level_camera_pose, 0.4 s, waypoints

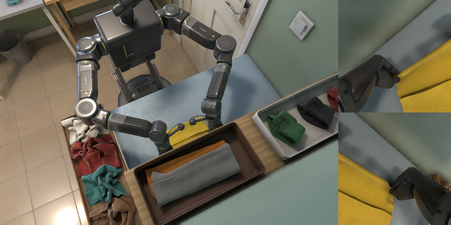R -14 1025 191, -2 100 3, 44 4 -90, 1, tips 16 38 125, 18 55 126, 4 52 126, -12 47 122, -28 49 109. L 188 1025 287, -2 100 3, -44 -3 90, 0, tips 16 -36 125, 22 -50 126, 4 -48 125, -13 -47 122, -28 -49 109. Base. Camera 1043, -3 92 40, 100 3 0
R496756298498600503544504410001t500500500i500500500m500500500r500500500l500500500 L547756322498600503456497590000t500500500i500500500m500500500r500500500l500500500 B500500500

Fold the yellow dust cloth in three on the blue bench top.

R496753298500600500544500410000t503533484i502481492m501491495 L547753323500600500456500590000t502467484i496519491m501508495
